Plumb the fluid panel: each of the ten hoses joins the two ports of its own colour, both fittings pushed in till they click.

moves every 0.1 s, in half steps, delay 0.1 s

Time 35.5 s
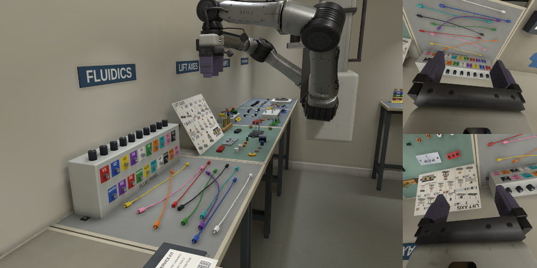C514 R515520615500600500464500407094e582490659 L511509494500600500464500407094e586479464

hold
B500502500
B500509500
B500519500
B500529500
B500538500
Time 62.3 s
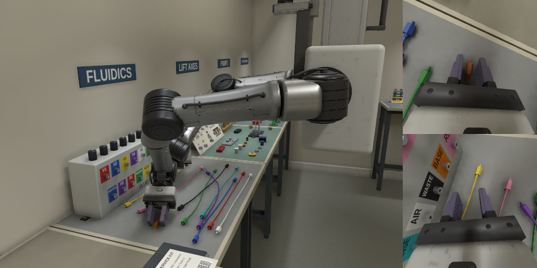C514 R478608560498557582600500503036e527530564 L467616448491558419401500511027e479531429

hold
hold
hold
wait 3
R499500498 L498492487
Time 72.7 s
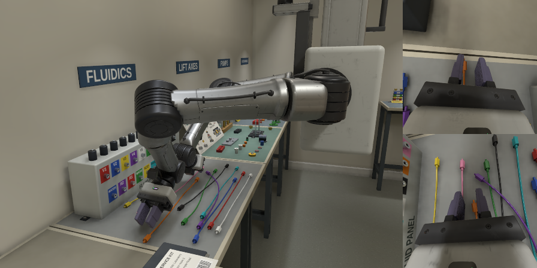C514 R496606540526557578595500469026e525534557 L460607436461557428412500548026e479524411

R499470555500496500500 L493480575500558500500e497490521
R497478551 L492486576500558500500e499504516
R493482548500496500500 L493490578500558500500e498510510
R493486548 L493494582498558501500
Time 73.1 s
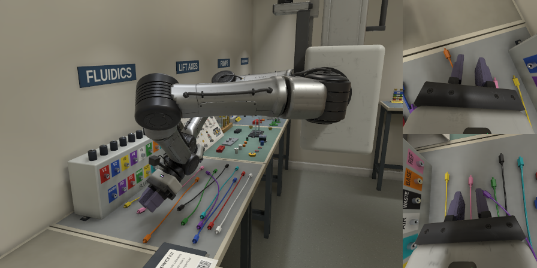C514 R496600551524558578596500471026e528527566 L459602452435557450439500579026e478521415

R495486547500496500510e511478526 L494496586500558500500e501518506
R493490548e510480524 L494494589500558500500e502530495
R492492547500496500500 L494498584500556500474e502532490
R492496547502496499500 L493500587501558502500e503532492
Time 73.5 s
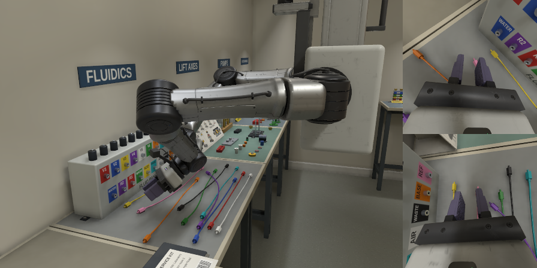C514 R495598561522558579596500473030e530523572 L458601469420557480475500597026e478524417

R493496548502496499500 L490502590501558502500e502524499
R491502547500496500500 L490506590501558502500e502524499
R490506546 L486506592501558502500e501516502
R487514545500496500500 L483510585500552500500
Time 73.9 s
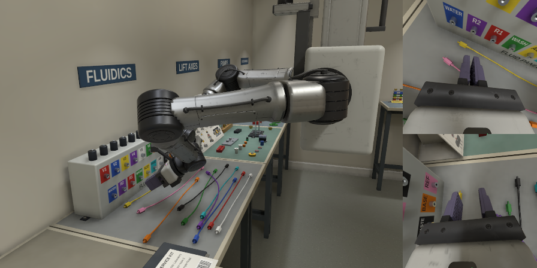C514 R493597571519558579597500476036e533521577 L456602488418556513516500599001e479529416

R485524541 L477516579502546499500
R483536533 L472524564502536499500
R483542524 L468528548502524499500
R486542512500498500500 L472526528500512500500
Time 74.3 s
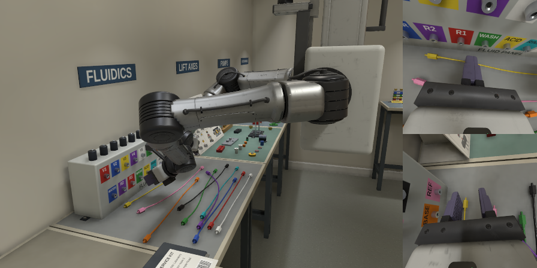C514 R490603579519557580597500477036e534524578 L451605503425556537544500590000e479531420

R489532505 L478518514
R495518503 L487510505500502500500
R498506501
hold
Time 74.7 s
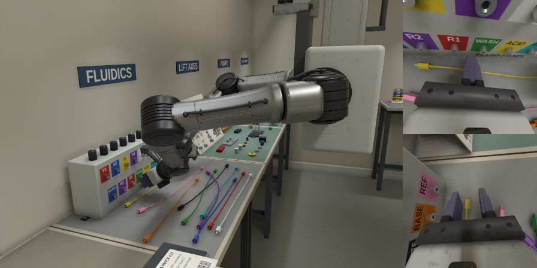C514 R488609580518557580598500478036e533530577 L447609506427555540548500588000e479533423

hold
L495510503502504499500
L488520504501508497500
L485528505499510498500
L488528506500508500500
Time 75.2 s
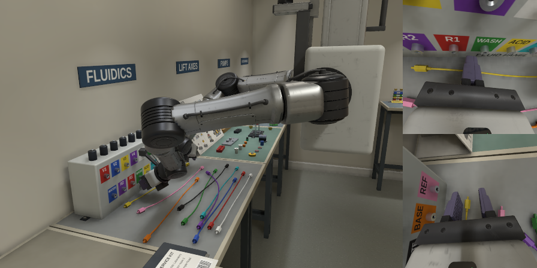C514 R488608580518557580598500478036e533530577 L445611507429556543551499586000e479534423

L493526504e505532497
L500518500e505528488
L509510495e503518489
L519504493499500498500e501506488
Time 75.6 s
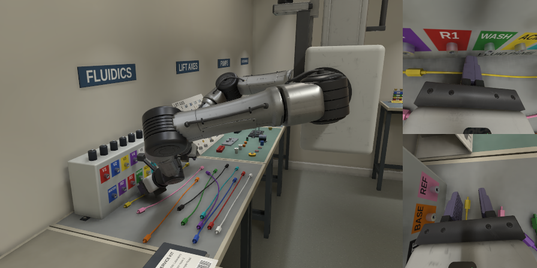C514 R488608580518557580598500478036e533530577 L444616507430556545553499585000e480540422

L529502487e500500487
L537500485
L536498486499500498500
L526492489499498498536
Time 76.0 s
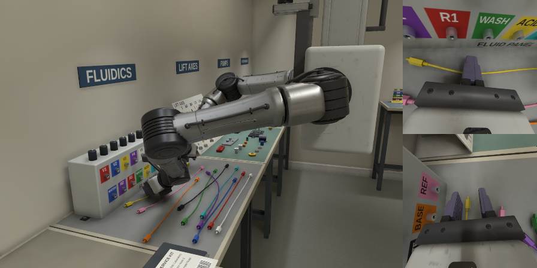C514 R488608580518557580598500478036e533530577 L450616505431557544553499584000e480540420

L510472484497484499500
L498456479500466500500
L490460471500452500500
L489476465500444500500
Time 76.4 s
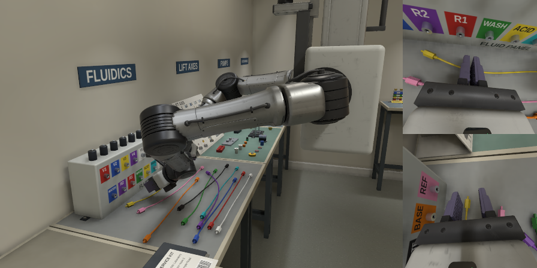C514 R488608580518557580598500478036e533530577 L452610501425557533540499592010e480538419

L490484463499440498500
L490488463499440498500
L489490461500440500500
L491494460500440500500e504514525
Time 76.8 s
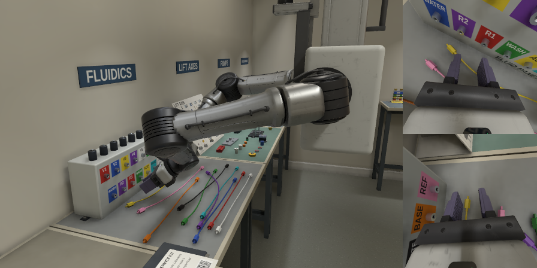C514 R488608580518557580598500478036e533530577 L450607494419558500499499600036e480540422

L491496460500440500500e505516527
L492494462498440501500e506516524
L492496462498440501500e506520521
L495498464500442500500e506520521
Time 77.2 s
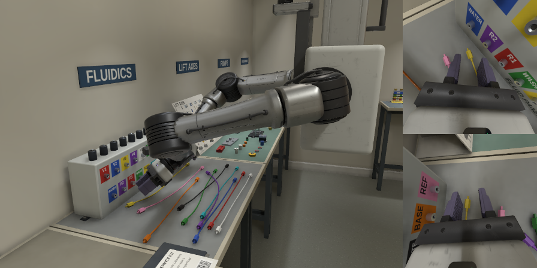C514 R488608580518557580598500478036e533530577 L448605485426558465457500590036e481543427

L497502468500442500500e507520523
L497502472500442500500e507510530
L498506479498448501500e504496538
L499506485498456501500e503486537
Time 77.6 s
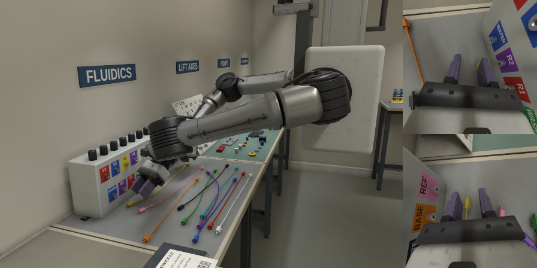C514 R488608580518557580598500478036e533530577 L447606479446558439425500566036e482547432

L502512490500470500500e502492530
L501516493500480500500e504498521
L500514496
hold
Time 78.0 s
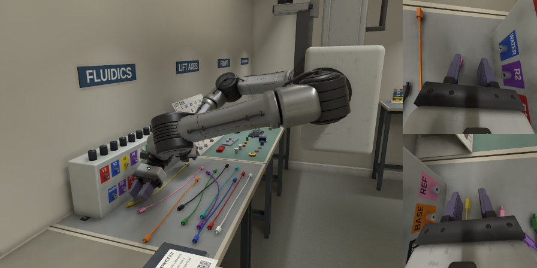C514 R488608580518557580598500478036e533530577 L447608477460557429413500549036e483545438

hold
hold
R493510504500500500496
R488520508
R486530507e504536495
